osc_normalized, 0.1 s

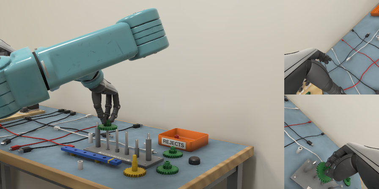R 533 -85 107, 7 1 -100, 100 1 7, 5, tips 15 35 124, 24 53 125, 7 57 125. L 459 292 206, 0 0 -100, -100 0 0, 96, tips 15 12 123, 21 -106 124, 4 -106 125. Base. Camera -269 -860 375, 77 61 -17, 62 -78 -1

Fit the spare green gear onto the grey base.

[0.000, 0.001, -0.047, 0.000, 0.000, 0.000, 1.00, 0.000, 0.000, 0.000, 0.000, 0.000, 0.000, 0.000, 0.000, 0.000, 0.000, 0.000, 0.000, 0.000, 0.000, 0.000, -1.00, 0.000, 0.000, 0.000, 0.000, 0.000, 0.000, 0.000, 0.000, 0.000, 0.000, 0.000, 0.000]
